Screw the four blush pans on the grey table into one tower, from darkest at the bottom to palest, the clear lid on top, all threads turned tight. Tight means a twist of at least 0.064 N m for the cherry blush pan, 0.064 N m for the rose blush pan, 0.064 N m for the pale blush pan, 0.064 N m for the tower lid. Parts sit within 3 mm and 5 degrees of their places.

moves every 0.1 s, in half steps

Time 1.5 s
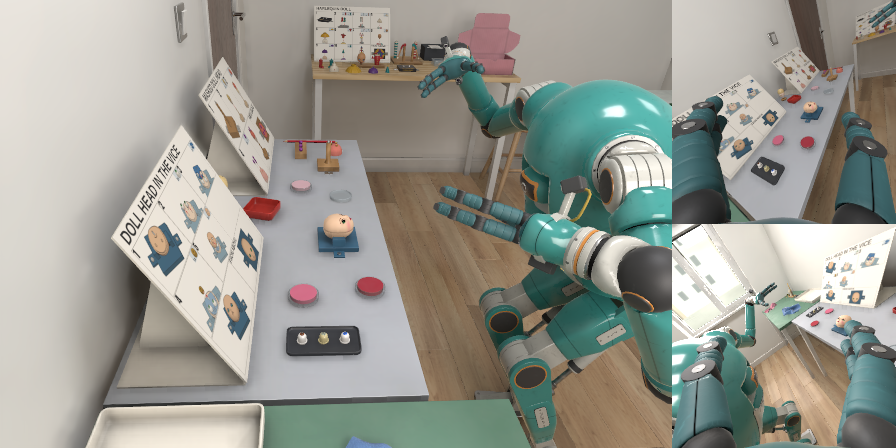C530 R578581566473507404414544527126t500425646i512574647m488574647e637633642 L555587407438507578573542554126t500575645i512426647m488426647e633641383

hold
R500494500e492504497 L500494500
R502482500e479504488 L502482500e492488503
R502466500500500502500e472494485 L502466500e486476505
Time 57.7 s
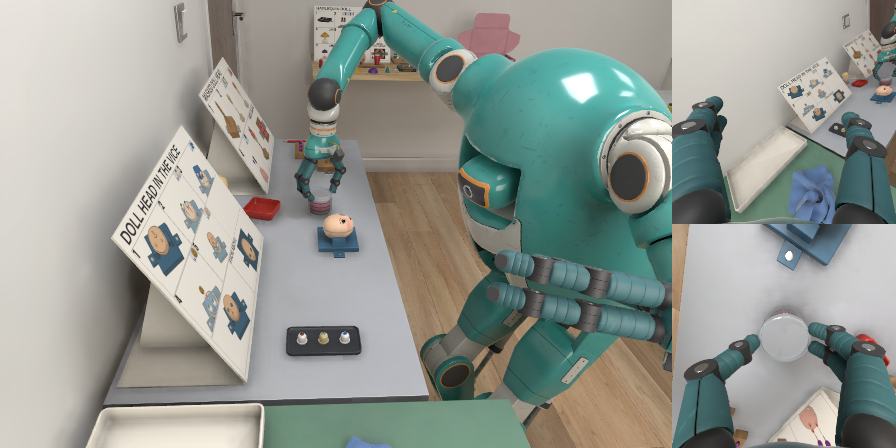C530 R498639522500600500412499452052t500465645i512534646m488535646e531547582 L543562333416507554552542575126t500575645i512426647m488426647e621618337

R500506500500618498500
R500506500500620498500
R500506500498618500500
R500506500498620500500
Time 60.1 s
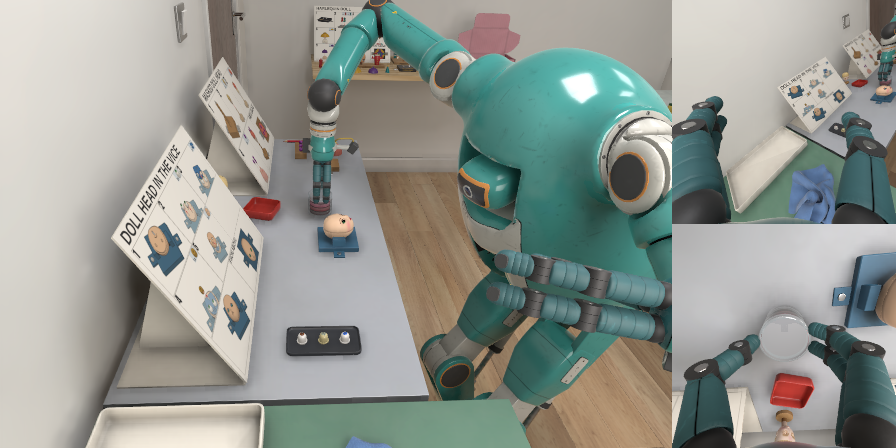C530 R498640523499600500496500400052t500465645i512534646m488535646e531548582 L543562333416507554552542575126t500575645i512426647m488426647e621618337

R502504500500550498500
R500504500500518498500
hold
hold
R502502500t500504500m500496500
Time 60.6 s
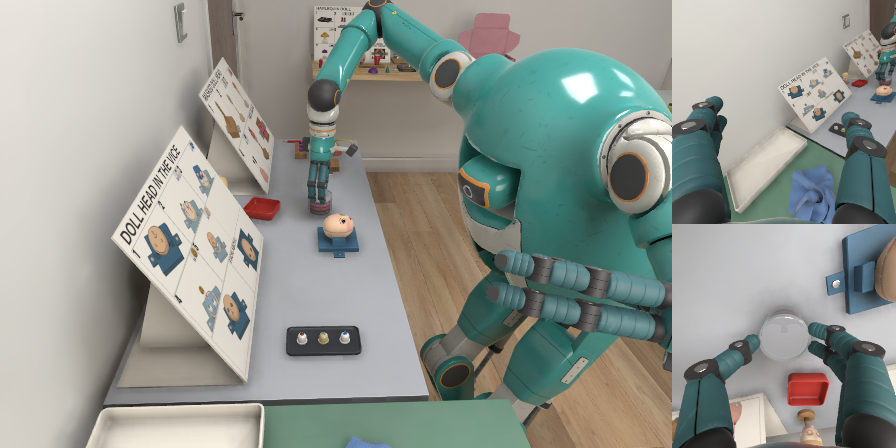C530 R498640523500600500482500402052t500465645i512534646m488535646e530548582 L543562333416507554552542575126t500575645i512426647m488426647e621618337

R502500500t500502500i500499500m500498500
R500498500t500499500i500501500m500501500
R500498500t500498500i500502500m500502500
R500494500t500497500i500504500m500504500
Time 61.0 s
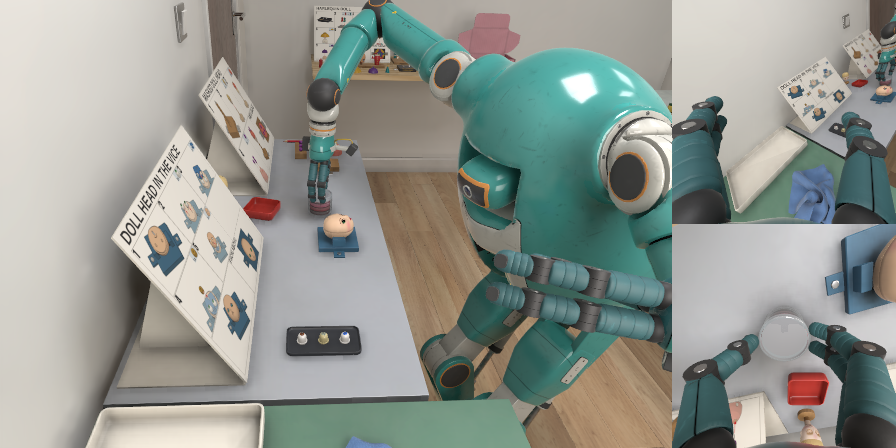C530 R498639523500600500482500402056t500463646i512535646m488536646e531548582 L543562333416507554552542575126t500575645i512426647m488426647e621618337

R500490500500496500500m500503500
R498486500500472500500m500502500
R496484500500446500500t500505500i500495500m500496500
R496490500500420500500t500512500i500488500m500488500
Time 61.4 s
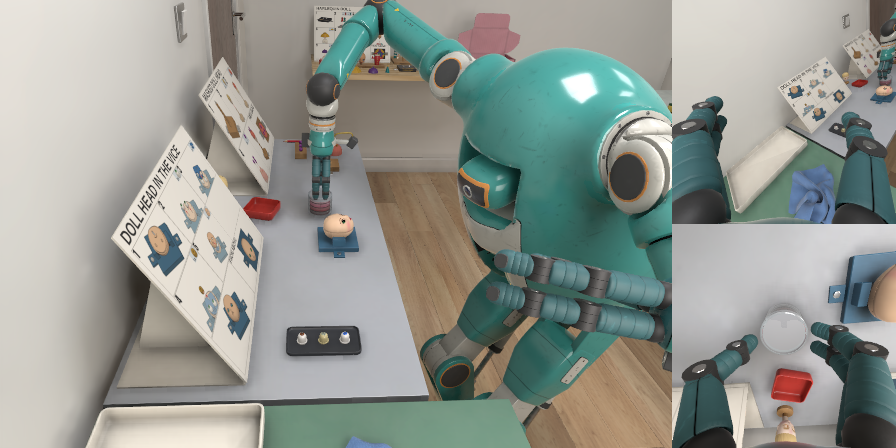C530 R497636523500600500511500401056t500463646i512536647m488537646e531546582 L543562333416507554552542575126t500575645i512426647m488426647e621618337

R498498500500402500500t500512500
R500500502502394500500t500512500i500488500m500488500
R500500502502392502500t500505500i500495500m500490500
R502500500500392500500t500505500i500495500m500495500
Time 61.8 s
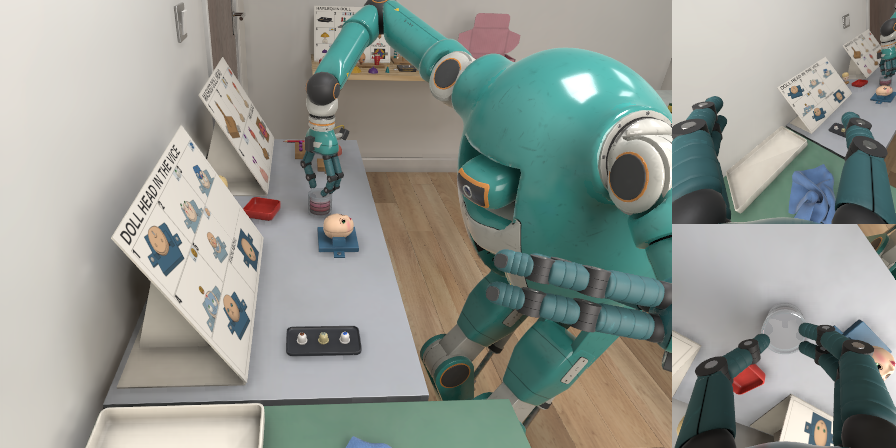C530 R497636523500600500572500430032t500475646i512524647m488524647e532546582 L543562333416507554552542575126t500575645i512426647m488426647e621618337

R500500500500392500500t500504500i500495500m500495500
R500500500500392500500t500504499i500497499m500499499
R500500500502392500500t500502500i500497500m500498500
R500500500502390500500t500503499m500498500
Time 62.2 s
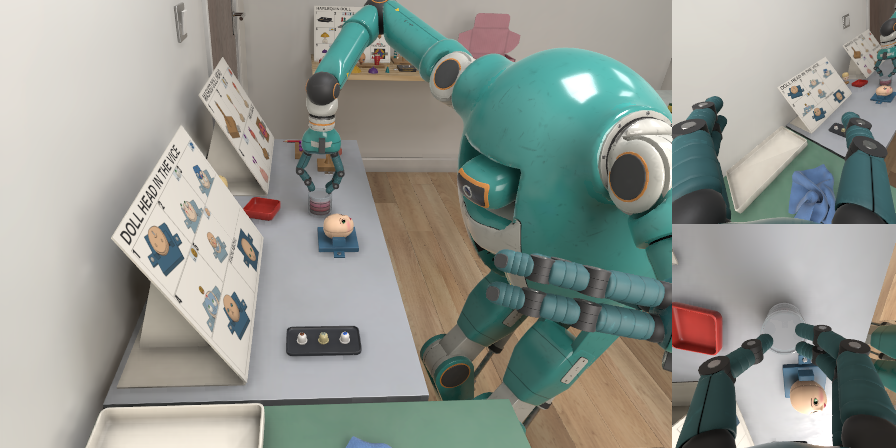C530 R497636523500600500599500516024t500479645i512520646m488520646e531546582 L543562333416507554552542575126t500575645i512426647m488426647e621618337

R500500500500392500500t500500501m500499500
R500500500500394500500t500503500i500498500m500498500
R500500500500392502500t500499500i500499500m500500501
R500500500500392500500i500501500
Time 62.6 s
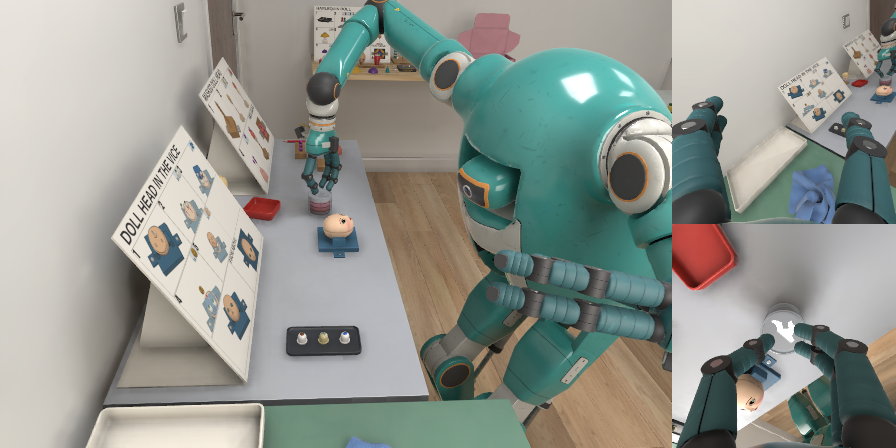C530 R497636523500600500556500583021t500481645i512519646m488519647e532546582 L543562333416507554552542575126t500575645i512426647m488426647e621618337

R500500500500392500500i500501500
R500502500500392500500
R500502500502396500500m500500499
R500504500502410500500
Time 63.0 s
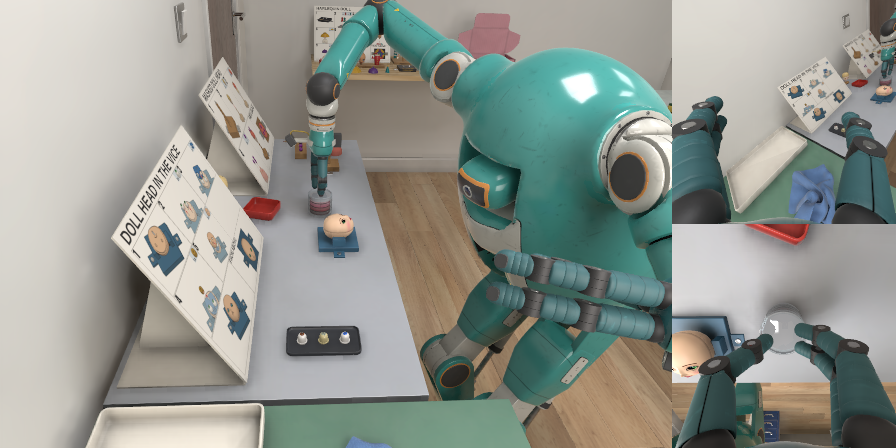C530 R497636523500600500481500598023t500479645i512520646m488519647e531546582 L543562333416507554552542575126t500575645i512426647m488426647e621618337

R500508500500430500500
R500512500500460500500
R500514500
R500512500
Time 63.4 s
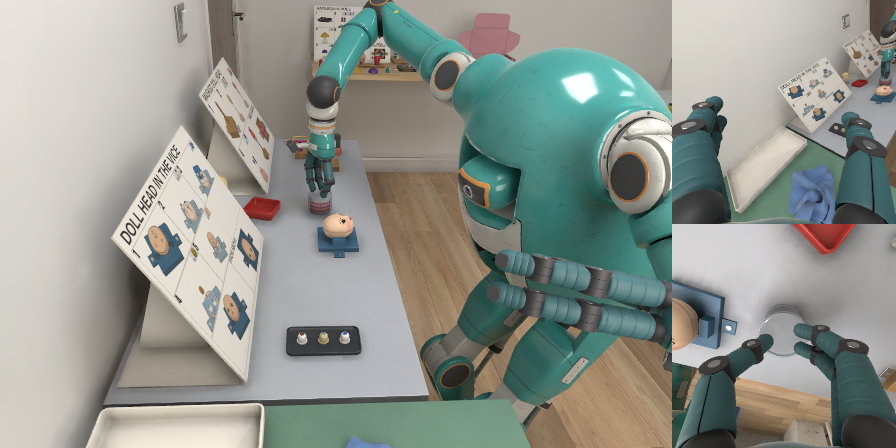C530 R497638523500600500457499590022t500479645i512519646m488519646e531547582 L543562333416507554552542575126t500575645i512426647m488426647e620618337

Ri500501501m500501501
Rt500501500i500500501
Rt500504499i500498500m500498500
R500510502498506500500
R500510502500528500500i500498499
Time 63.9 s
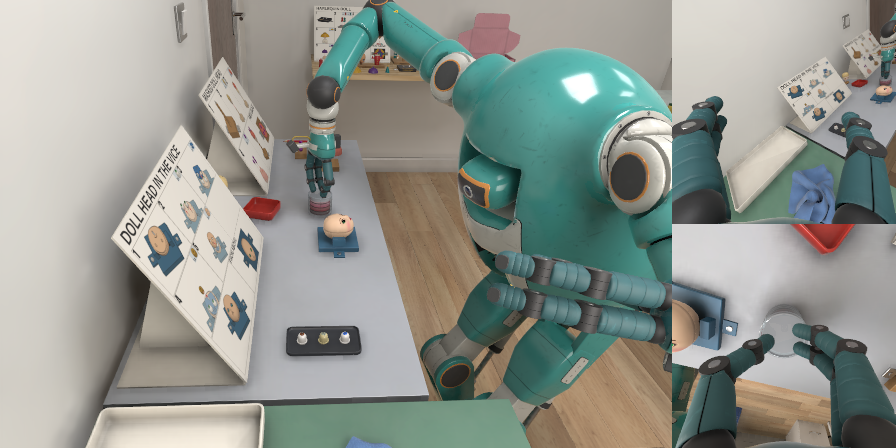C530 R497638523499600500460500592019t500481644i512517646m488517646e531547582 L543562333416507554552542575126t500575645i512426647m488426647e621618337

R500510502500554500500m500498500
R500512502500574500500
R500512500500584500500m500499500
R500510500498588498500
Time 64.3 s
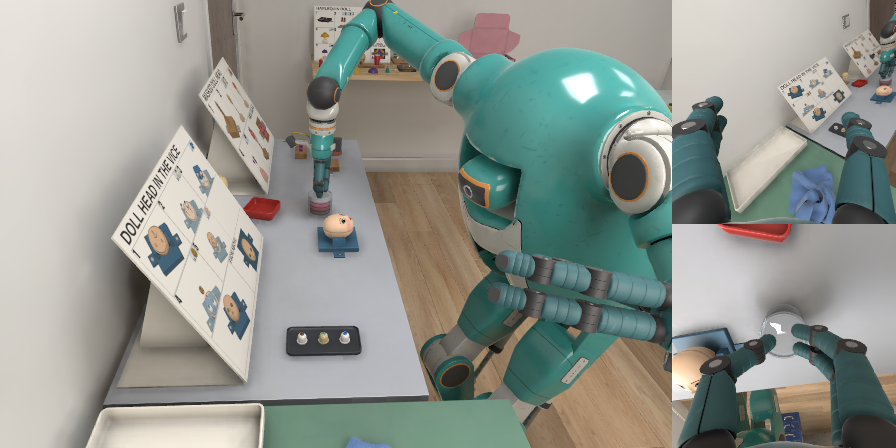C530 R497638523500600500514500599017t500483644i512516645m488517645e531548582 L543562333416507554552542575126t500575645i512426647m488426647e621618337

R500510502498590500500
R500512502500588500500
R500512500500588500500
R500510500498590500500
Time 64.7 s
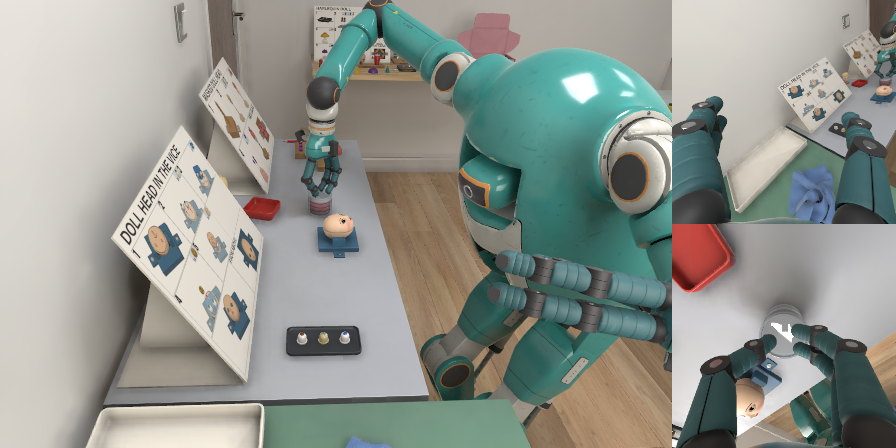C530 R497638523500600500571500570016t500483644i512516645m488518645e531548582 L543562333416507554552542575126t500575645i512426647m488426647e621618337

R500512500498590500500t500502500
R500512500500590500500
R500510500500588500500t500501500
R500512500498590500500
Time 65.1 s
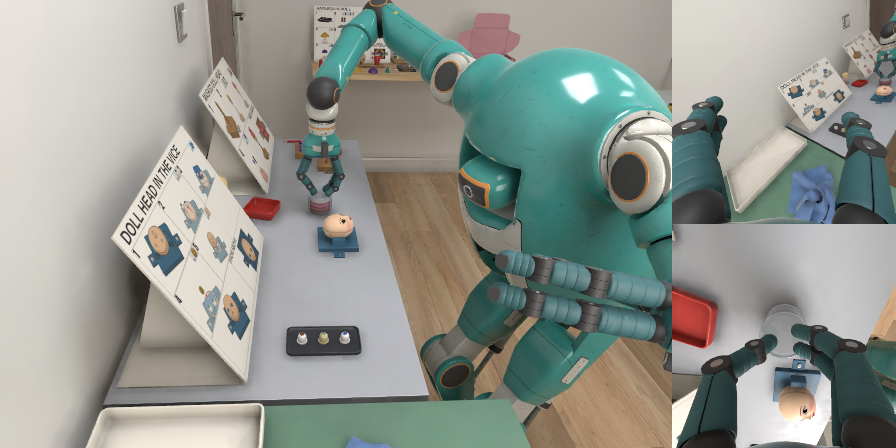C530 R497638523500600500599500512015t500484644i512515645m488518645e531548582 L543562333416507554552542575126t500575645i512426647m488426647e621618337

R500512500498590500500
R502510502500590498500t500500501i500501501
R500510502500590498500t500499501
R500512502500590500500m500500501
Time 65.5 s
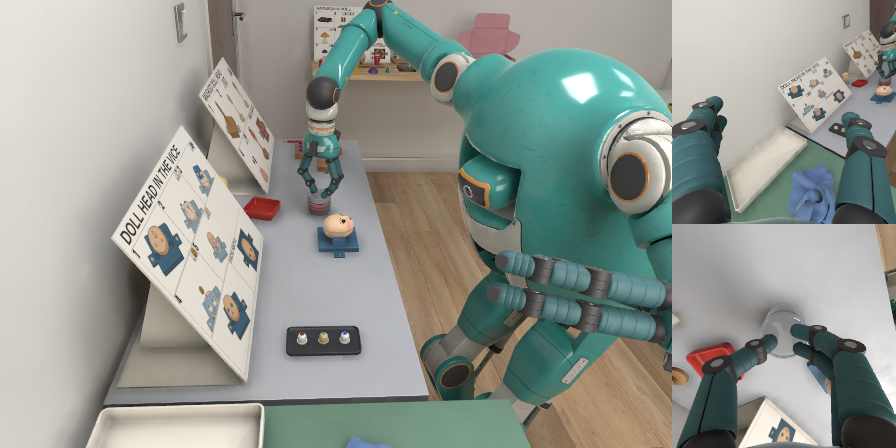C530 R497638522500600500586500449014t500484644i512515645m488517645e531548582 L543562333416507554552542575126t500575645i512426647m488426647e621618337

R502512502500590500500t500498501i500502501
R504512502500590498500i500503501m500501501
R502512502498590498500t500497501
R502514502498590498500
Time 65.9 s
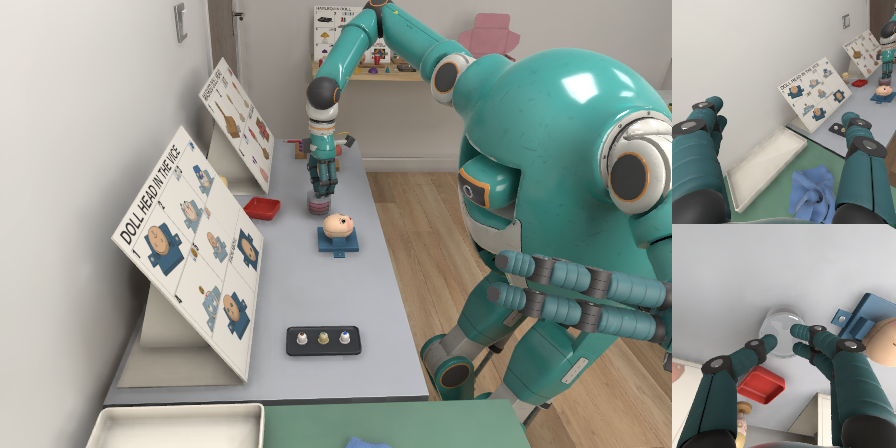C530 R497638522499600500545500410015t500484644i512515645m488517645e531548582 L543562333416507554552542575126t500575645i512426647m488426647e621618337

R502512502500588498500
R502512502500582498500i500504502
R502512502500568498500
R502512502500542498500
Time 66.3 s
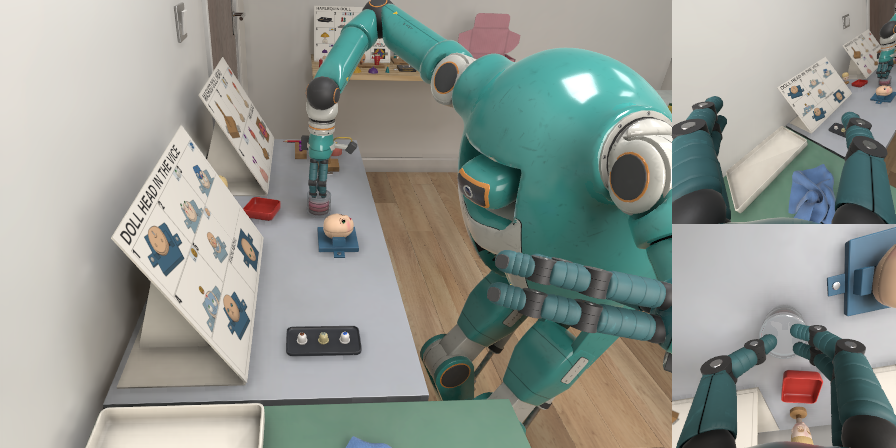C530 R497638522500600500489500401015t500484644i512515645m488517645e530548582 L543562333416507554552542575126t500575645i512426647m488426647e621618337

hold
hold
hold
R500492502
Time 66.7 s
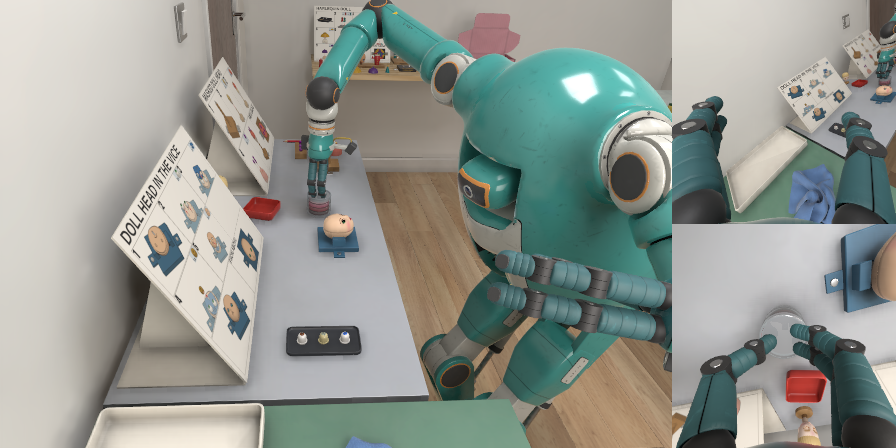C530 R497638523500600500483500401016t500483644i512515645m488517645e530548582 L543562333416507554552542575126t500575645i512426647m488426647e621618337

R502480502m500502501
R500468500t500493501i500508501m500507501
R500462498500500502500t500483502i500517501m500517502
R500466500501482506500t500476501i500523500m500523501
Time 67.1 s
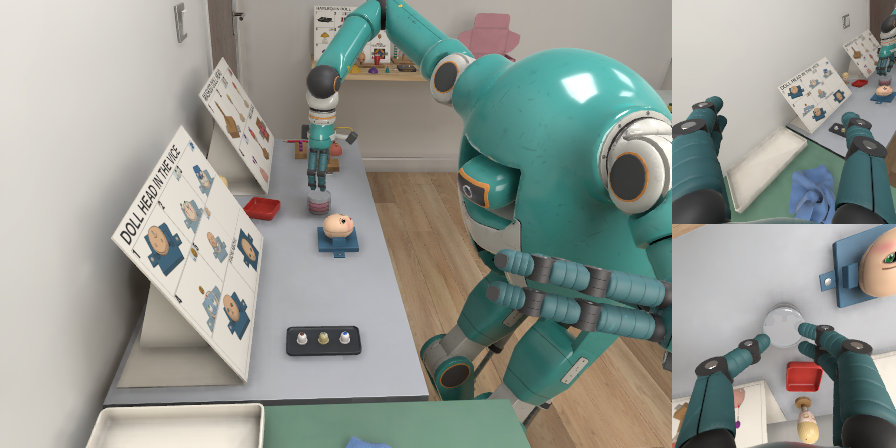C530 R497631523499600500484500401038t500472646i512527647m488527647e533543581 L543562333416507554552542575126t500575645i512426647m488426647e621618337

R500468502501462510500t500480500i500520500m500519500
R490452505503444514500i500512499
R477434510508432515500
R462426518510428517500
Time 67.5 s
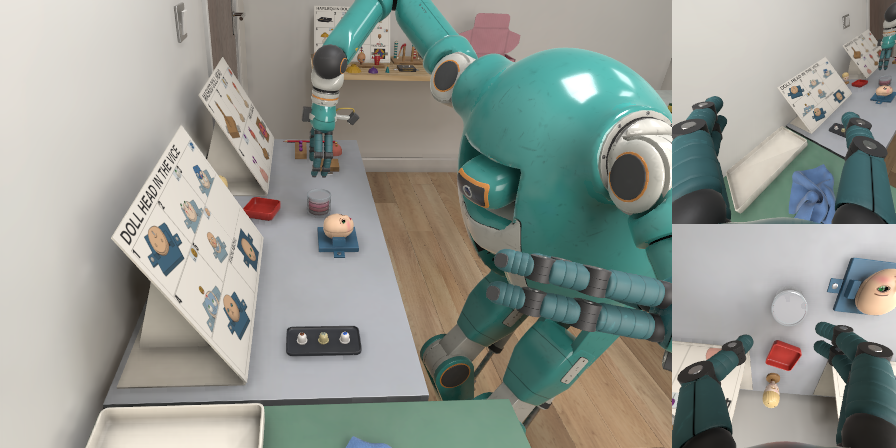C530 R494619524488599501529504404069t500456646i512542647m488542647e540532579 L543562333416507554552542575126t500575645i512426647m488426647e620618337

R448426525512426517500
R441434530516426517500
R439442530518428518500
R454460523517440514500
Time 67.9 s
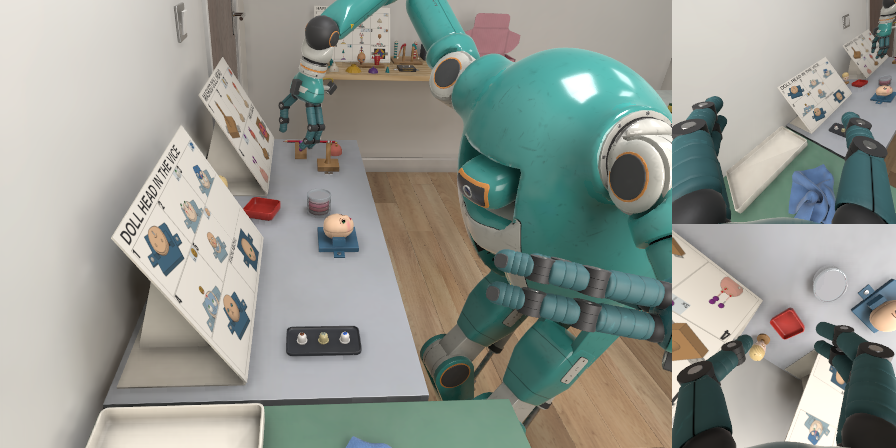C530 R481606530475597502572520433069t500456645i512543646m488543647e547524578 L543562333416507554552542575126t500575645i512426647m488426647e620618337

R471474515515454511500
R487488507509474507500
hold
hold
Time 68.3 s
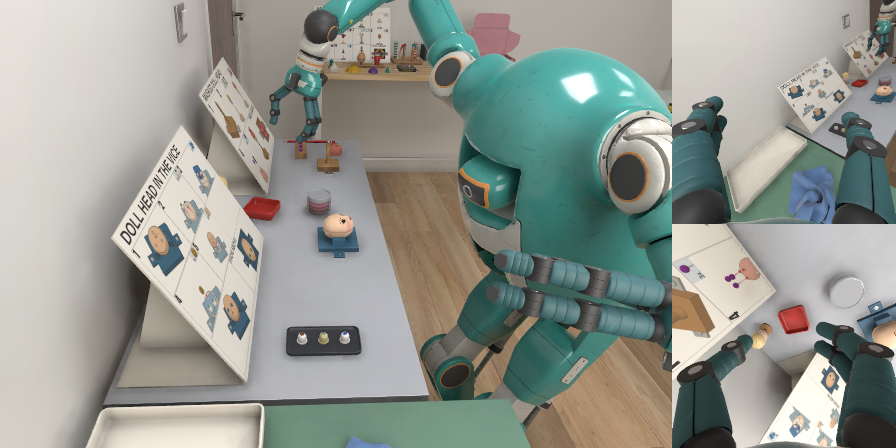C530 R478603532471596502581526447069t500456645i512543646m488543647e549524578 L543562333416507554552542575126t500575645i512426647m488426647e620618337

R500502500500500500500
hold
hold
hold
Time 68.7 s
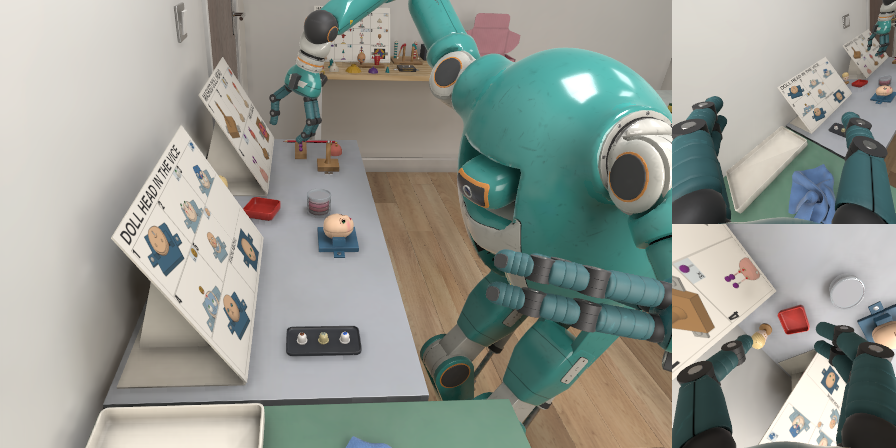C530 R478603532471596502581526447069t500456645i512543646m488543647e549524578 L543562333416507554552542575126t500575645i512426647m488426647e621618337

hold
hold
hold
hold
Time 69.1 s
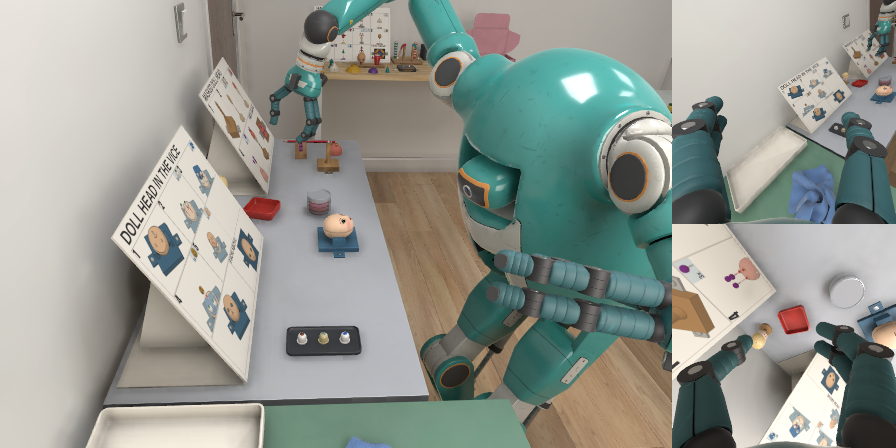C530 R478603532471596502581526447069t500456645i512543646m488543647e549524578 L543562333416507554552542575126t500575645i512426647m488426647e621618337

done
